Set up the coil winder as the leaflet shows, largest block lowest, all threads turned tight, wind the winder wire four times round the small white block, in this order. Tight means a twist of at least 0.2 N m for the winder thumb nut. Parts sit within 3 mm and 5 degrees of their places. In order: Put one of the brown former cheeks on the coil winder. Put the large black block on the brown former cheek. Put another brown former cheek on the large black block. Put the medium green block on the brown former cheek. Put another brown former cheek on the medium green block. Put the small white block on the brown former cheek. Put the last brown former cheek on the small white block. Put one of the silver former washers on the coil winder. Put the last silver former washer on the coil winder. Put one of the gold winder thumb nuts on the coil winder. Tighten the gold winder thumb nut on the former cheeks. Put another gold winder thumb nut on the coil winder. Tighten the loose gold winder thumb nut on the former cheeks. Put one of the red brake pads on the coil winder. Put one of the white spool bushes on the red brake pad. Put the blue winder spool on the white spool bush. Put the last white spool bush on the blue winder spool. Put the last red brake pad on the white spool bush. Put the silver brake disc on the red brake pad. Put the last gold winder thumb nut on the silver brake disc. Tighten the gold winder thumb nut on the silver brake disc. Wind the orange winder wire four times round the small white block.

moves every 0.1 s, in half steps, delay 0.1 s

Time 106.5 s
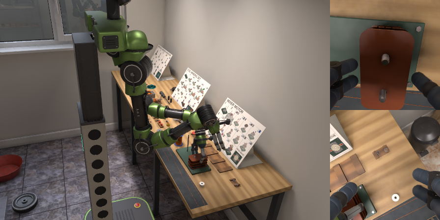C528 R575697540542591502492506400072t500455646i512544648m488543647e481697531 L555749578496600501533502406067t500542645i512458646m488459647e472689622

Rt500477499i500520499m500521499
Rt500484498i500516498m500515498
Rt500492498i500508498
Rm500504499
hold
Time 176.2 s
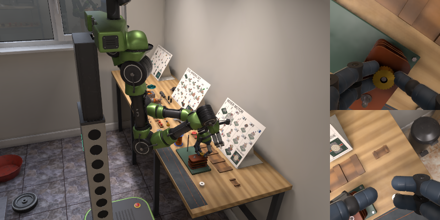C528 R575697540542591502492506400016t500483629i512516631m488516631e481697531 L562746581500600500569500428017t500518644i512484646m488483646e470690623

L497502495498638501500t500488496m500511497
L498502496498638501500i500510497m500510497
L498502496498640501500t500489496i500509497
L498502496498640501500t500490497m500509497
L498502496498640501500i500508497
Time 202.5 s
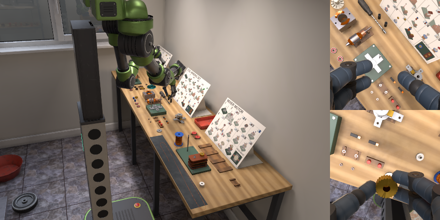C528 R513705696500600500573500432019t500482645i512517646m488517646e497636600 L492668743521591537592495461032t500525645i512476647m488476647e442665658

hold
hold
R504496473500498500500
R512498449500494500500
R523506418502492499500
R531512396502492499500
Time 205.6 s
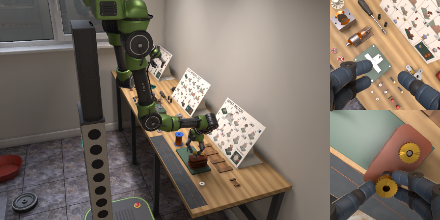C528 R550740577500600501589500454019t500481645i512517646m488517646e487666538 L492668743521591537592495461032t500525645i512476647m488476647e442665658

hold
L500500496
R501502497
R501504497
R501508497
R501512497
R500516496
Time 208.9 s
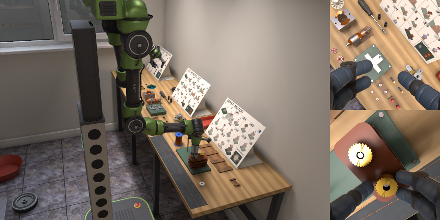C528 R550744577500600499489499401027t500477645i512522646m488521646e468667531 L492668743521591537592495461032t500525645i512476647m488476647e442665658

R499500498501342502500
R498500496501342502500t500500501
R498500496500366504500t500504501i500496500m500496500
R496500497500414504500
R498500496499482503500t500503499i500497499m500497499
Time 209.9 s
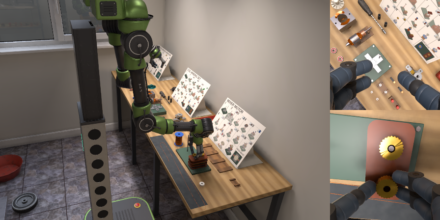C528 R550744577501600499543499410020t500481645i512518647m488519647e480667535 L492668743521591537592495461032t500525645i512476647m488476647e442665658

R499502498502654499500t500507498i500496499m500494498
R499502498502646499500t500504498m500495498
R499502498503632496500t500503499i500498499m500497499
R499500498503592496500t500501500i500499500m500499500
R497500499503546496500t500499500i500501500m500501500
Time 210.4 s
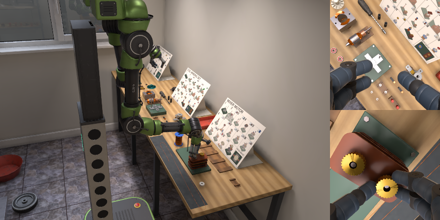C528 R551744577499600499446499416019t500482645i512517646m488519647e466667530 L492668743521591537592495461032t500525645i512476647m488476647e442665658

R497502499502482499500t500498500i500502500m500502500
R497502499500432500500t500497500i500503500m500503500
R499502498500392500500
R499502498500366500500
R499502498503352501500
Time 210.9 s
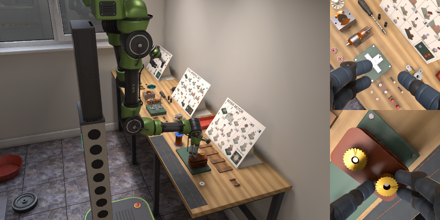C528 R550744577500600499470499405026t500479645i512521647m488522647e466667530 L492668743521591537592495461032t500525645i512476647m488476647e442665658

R500502496503344501500
R498500496503342501500t500499500
R498500496501342502500
R498500496499366503500t500501500i500498500m500498500
R498500496499414503500t500508498i500493498m500493498
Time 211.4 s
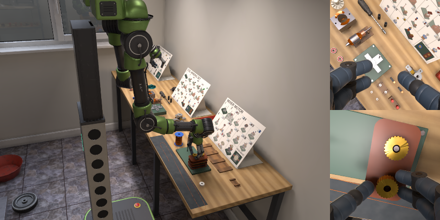C528 R550744577502600500570499428027t500478645i512521647m488522647e481667535 L492668743521591537592495461032t500525645i512476647m488476647e442665658

R498500496499482503500t500501499i500498499m500498499
R500502496499556503500t500509497i500493498m500492498
R501502497498612501500t500512496i500490497m500489497
R501502497500642500500t500514495i500489497m500487496
R499502498500654500500i500491497
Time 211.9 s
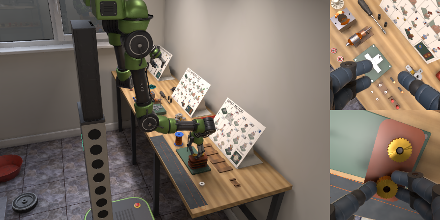C528 R550744577500600499561499421018t500483644i512516646m488519646e483667536 L492668743521591537592495461032t500525645i512476647m488476647e442665658

R498502496502658499500
R498502496502656499500t500511496i500492497m500490496
R498502496504646498500t500510497i500493498m500490497
R499500498504632498500t500508498i500494499m500493498
R497500499504592495500t500503499i500498499m500497499
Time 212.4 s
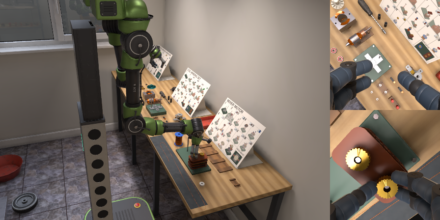C528 R551744577499600498461498408018t500483644i512516646m488518646e468667531 L492668743521591537592495461032t500525645i512476647m488476647e442665658

R497500499503546496500t500500499i500501500m500501500
R497502499502484499500t500498500i500502500m500502500
R497502499500434500500
R497502499500396500500
R497502499500370500500
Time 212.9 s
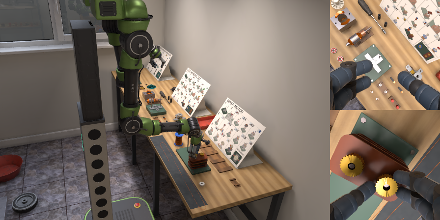C528 R550744577500600499453499412023t500480644i512519646m488520646e464667529 L492668743521591537592495461032t500525645i512476647m488476647e443665658

R499502498503354501500i500499499
R501502497503346501500i500498499
R501500497503342501500
R498500496501342502500
R498500496499362503500t500499501i500499500m500499500
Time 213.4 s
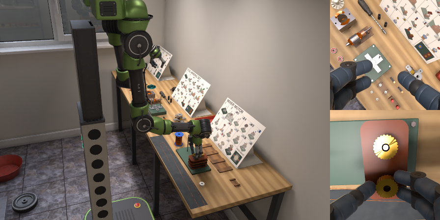C528 R550744577501600500551499414023t500480644i512519646m488521646e478667534 L492668743521591537592495461032t500525645i512476647m488476647e442665658

R498500496499408503500t500508498i500494499m500493498
R498500496499474503500t500516494i500488496m500486495
R501502497499550503500t500519492i500486495m500484494
R501502497500606500500t500514494i500488496m500487496
R501502497500640500500m500487496
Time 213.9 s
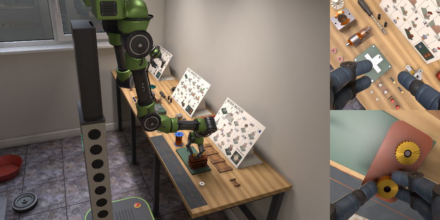C528 R550744577500600500576500435017t500483644i512516645m488518646e486666537 L492668743521591537592495461032t500525645i512476647m488476647e442665658

R501500497500654500500t500512495i500491497m500488496
R501500497503658501500t500511496m500489497
R498500496502656499500i500492498
R498500496504646498500t500510497m500490497
R498500496503636496500i500493498
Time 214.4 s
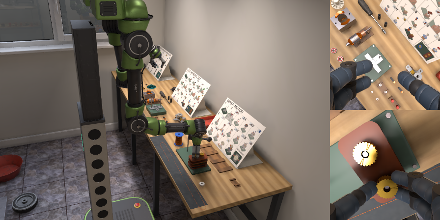C528 R551744577499600498482498402018t500483644i512516646m488518646e471667532 L492668743521591537592495461032t500525645i512476647m488476647e442665658

R499500498503600496500t500509497m500492497
R498500501503558496500t500509497i500495498m500493498
Rt500508497
Rt500507498i500495498m500494498
Rt500506498
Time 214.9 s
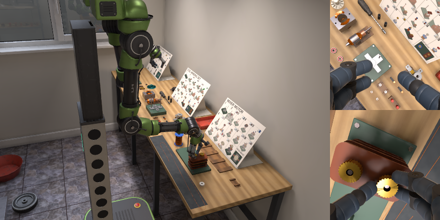C528 R551744577500600500434500425018t500482644i512517646m488518646e463667529 L492668743521591537592495461032t500525645i512476647m488476647e443665658

hold
R498502496
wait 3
R497502499500498500500t500504499i500496499m500495499
R497502499500490500500t500501500i500499500m500499500
R496502500501458502500t500499500i500501500m500501500
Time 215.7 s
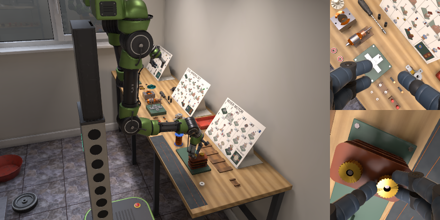C528 R551744577501600500434500425019t500482645i512517646m488519646e463667529 L492668743521591537592495461032t500525645i512476647m488476647e442665658

R496502500501420502500t500498500i500502500m500502500
R496502500501386502500
R499502498500364500500
R501502497502350499500
R501502497503344501500
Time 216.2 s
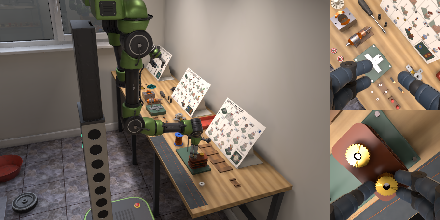C528 R550744577500600499482499402024t500480645i512521646m488521647e468667531 L492668743521591537592495461032t500525645i512476647m488476647e442665658

R499500498501342502500i500499499
R498500496501342502500
R498500496499370503500i500499500m500498499
R498500496500418504500t500507498i500494499m500493498
R499500498499490503500t500515495i500489497m500487496
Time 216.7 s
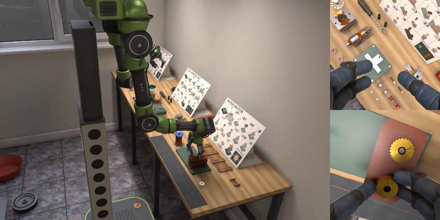C528 R550744577501600500577499436023t500480645i512520646m488521647e484667537 L492668743521591537592495461032t500525645i512476647m488476647e442665658

R501500497501564502500t500516494i500488496m500487496
R501502497500616500500t500510496i500492497m500490497
R501500497500644500500t500508497i500494498m500491497
R501500497500654500500
R501502497502658499500t500509496
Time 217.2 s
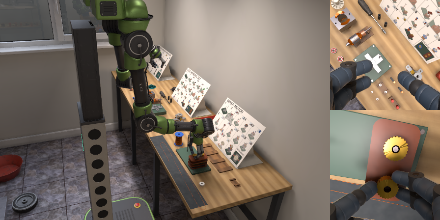C528 R550744577500600499551499414018t500483644i512517645m488519646e480667535 L492668743521591537592495461032t500525645i512476647m488476647e442665658

R499502498502654499500t500511496i500492498m500489497
R498500496502646499500
R499500498504630498500t500508497i500494498m500492497
R499500498503588496500t500503499i500498499m500498499
R497500499503540496500t500499500i500501500m500502500
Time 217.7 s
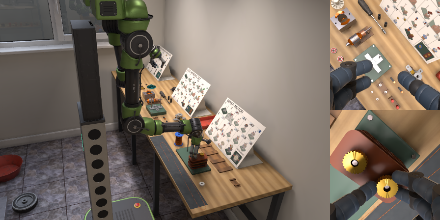C528 R551744577499600499452498412018t500482644i512517646m488518646e466667530 L492668743521591537592495461032t500525645i512476647m488476647e442665658

R497502499501478497500t500498500i500502500m500502500
R496502497502430499500t500499500
R498502496500392500500
R499502498500368500500
R499502498503354501500
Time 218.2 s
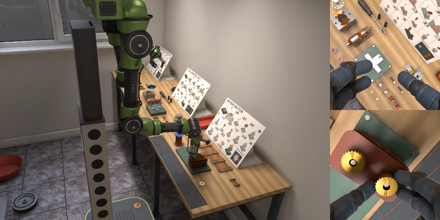C528 R550744577500600499462499407023t500480644i512520646m488520646e466667530 L492668743521591537592495461032t500525645i512476647m488476647e442665658

R499502498503346501500i500499499
R499500498503342501500i500498499
R498500496501342502500
R498500496499366503500i500500501m500499500
R498500496499414503500t500509498i500494499m500492498
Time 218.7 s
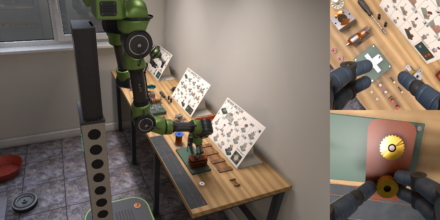C528 R550744577502600500562499421023t500481644i512520645m488521646e481667535 L492668743521591537592495461032t500525645i512476647m488476647e442665658

R499500498499482503500t500517493i500487496m500485495
R501502497499556503500t500519491i500485494m500483494
R501502497500612500500t500516493i500486495m500484495
R501500497500642500500t500509497i500492498m500489497
R501500497500654500500t500510497
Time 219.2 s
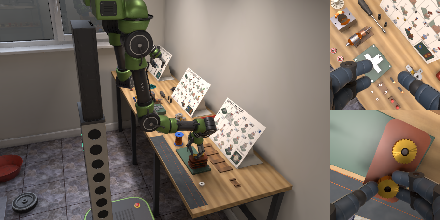C528 R550744577500600500569500427017t500484643i512517645m488519646e483667536 L492668743521591537592495461032t500525645i512476647m488476647e442665658

R501500497502658499500t500512496i500491497m500488496
R501502497502656499500t500513495
R498502496504646498500t500512496m500489496
R498500496504632498500t500509497i500494498m500492497
R499500498503592496500t500503499i500498499m500497499
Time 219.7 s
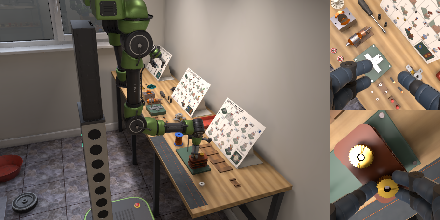C528 R551744577499600498470498405018t500483644i512517646m488518646e468667531 L492668743521591537592495461032t500525645i512476647m488476647e442665658

R497500499503546496500t500499500i500501500m500501500
R497502499501482497500t500498500i500502500m500502500
R496502497500432500500
R498502496500392500500m500501500
R499502498500366500500
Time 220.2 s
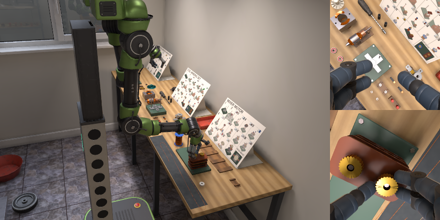C528 R550744577500600499448499415023t500480644i512520646m488520646e464667529 L492668743521591537592495461032t500525645i512476647m488476647e442665658

R499502498503352501500
R499502498503344501500
R499500498502342504500
R498500496501342502500
R498500496501366502500m500499500
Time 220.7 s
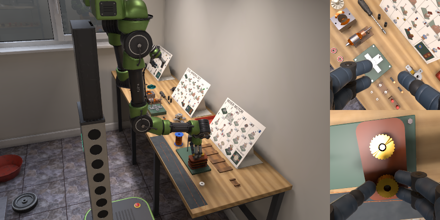C528 R550745577501600500543499410023t500480644i512520646m488520646e478667534 L492668743521591537592495461032t500525645i512476647m488476647e442665658

R498500496499414503500t500509497i500493498m500492498
R499500498499482503500t500517493i500486495m500485495
R501502497499556503500t500519492i500484495m500483494
R501502497500612500500t500514495i500488497m500486496
R501502497500642500500t500510497i500492498m500489497
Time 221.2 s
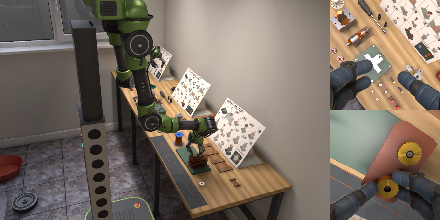C528 R550744577500600500580500440017t500484643i512517645m488519646e486666537 L492668743521591537592495461032t500525645i512476647m488476647e442665658

R501500497500654500500i500493498m500490497
R501502497502658499500t500511496
R501502497502654499500
R499502498502646499500
R499502498504632498500
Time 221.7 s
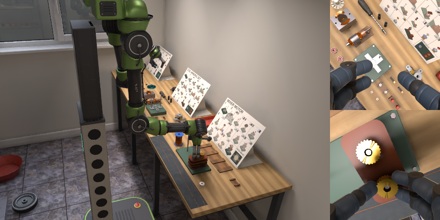C528 R550744577500600498490498401018t500483644i512517646m488518646e470667532 L492668743521591537592495461032t500525645i512476647m488476647e442665658

R499500498503594496500t500510497m500491497
R497500499503554496500i500493498
Rt500509497
R497502499i500493498
Rt500508497i500494498m500492497
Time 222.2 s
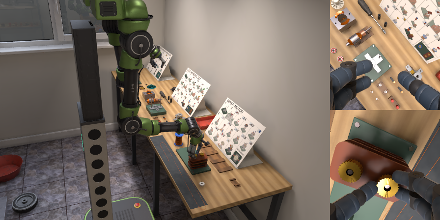C528 R551744577500600500434500425018t500483644i512517646m488518646e463667529 L492668743521591537592495461032t500525645i512476647m488476647e443665658

Rt500507498
R498502496
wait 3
R497502499500498500500t500505498i500496498m500495498
R497502499500488500500t500501500i500499500m500499500
R496502497500456500500t500499500i500501500m500501500
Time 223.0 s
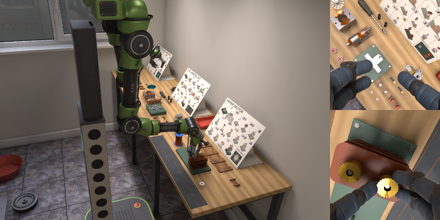C528 R551744577500600500434500425018t500483644i512518646m488519646e463667529 L492668743521591537592495461032t500525645i512476647m488476647e442665658

R496502497500420500500t500497500i500502500m500502500
R496504497500386500500
R497504499500364500500m500501500
R499502498501350502500
R501500497501344502500
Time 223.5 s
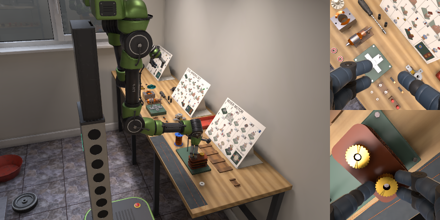C528 R550745577501600499482499402024t500480644i512521646m488521646e468667531 L492668743521591537592495461032t500525645i512476647m488476647e442665658

R500500496501342502500
R498500496501342502500
R498500496502370504500t500498501
R498500496500418504500t500504499i500496499m500495499
R498500496499490503500t500501501i500498500m500497500
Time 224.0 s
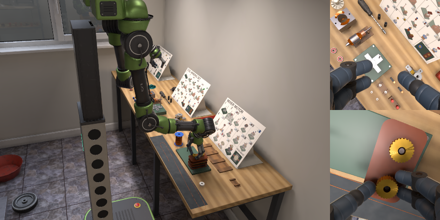C528 R550744577501600501577499436024t500480645i512521646m488521646e485667537 L492668743521591537592495461032t500525645i512476647m488476647e442665658

R501502497498564501500t500504499i500497499m500496499
R501502497498616501500t500511496i500492498m500490497
R501502497500644500500t500518492i500487495m500485494
R499502498502654499500t500516493i500489496m500487495
R501502497502658499500t500515494i500490497m500487495
